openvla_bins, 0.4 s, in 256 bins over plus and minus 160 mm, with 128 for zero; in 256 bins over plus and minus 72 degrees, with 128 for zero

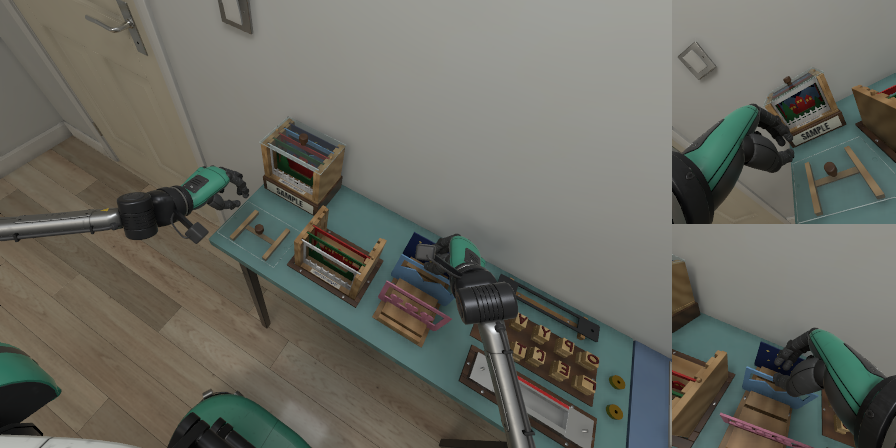R 197 74 668, -28 27 92, 55 -74 38, 10, tips 15 34 124, 24 59 126, 6 60 125, -10 41 66, -22 40 59. L -218 -58 727, 27 22 94, -44 89 -8, 10, tips 15 -34 124, 24 -59 125, 6 -59 125, -10 -40 66, -21 -39 60. Base. Camera 726, 9 -54 -84

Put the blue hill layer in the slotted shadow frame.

138 134 127 128 128 128 27 128 128 128 128 128 128 128 128 128 128 128 128 129 127 128 128 128 128 128 128 128 26 128 128 128 128 128 128 128 128 128 128 128 128 128 128 128 128 128 128
